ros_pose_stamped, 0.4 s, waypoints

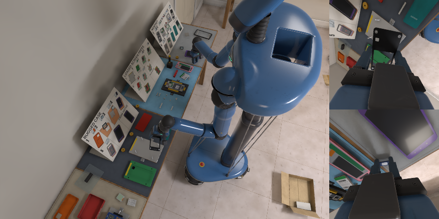R 409 -526 24, 0 0 -100, -53 -85 0, 27. L 401 332 197, 34 12 -93, -88 -32 -36, 67. Base. Camera 75 854 1518, 23 -47 -85, -93 -37 -4
right_pose: {position: {x: 0.4090, y: -0.5264, z: 0.0239}, orientation: {x: -0.961, y: 0.276, z: -0.001, w: 0.001}}
right_gripper: {position: 0.0268}
left_pose: {position: {x: 0.4012, y: 0.3324, z: 0.1972}, orientation: {x: -0.804, y: 0.565, z: -0.107, w: 0.151}}
left_gripper: {position: 0.0671}
base: {forward: 0.0000, left: 0.0000, turn_left: 0.000}

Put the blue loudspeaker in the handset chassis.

right_pose: {position: {x: 0.4109, y: -0.5108, z: 0.0528}, orientation: {x: -0.964, y: 0.263, z: -0.037, w: -0.019}}
right_gripper: {position: 0.0190}
left_pose: {position: {x: 0.4011, y: 0.3325, z: 0.1972}, orientation: {x: -0.804, y: 0.565, z: -0.107, w: 0.151}}
left_gripper: {position: 0.0582}
base: {forward: -0.0001, left: 0.0000, turn_left: 0.000}
